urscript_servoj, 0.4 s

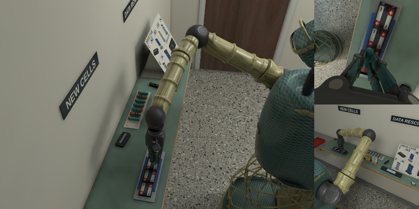R joints 118 5 67 93 -59 -65 -12, 672 229 924, -1 10 -99, 100 -3 -1, 17. Torso joints 513. Base. Camera 512 1038 1981, 13 -73 -67, -99 -16 -2
servoj([2.0602, 0.0913, 1.1734, 1.6158, -1.0383, -1.1430, -0.2121])
rq_move(216)
set_torso([0.513])
set_base([0.000, 0.000, 0.0000])

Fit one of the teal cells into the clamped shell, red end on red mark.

servoj([2.0474, 0.0927, 1.1676, 1.6187, -1.0522, -1.1343, -0.2084])
rq_move(236)
set_base([0.000, 0.000, -0.0001])
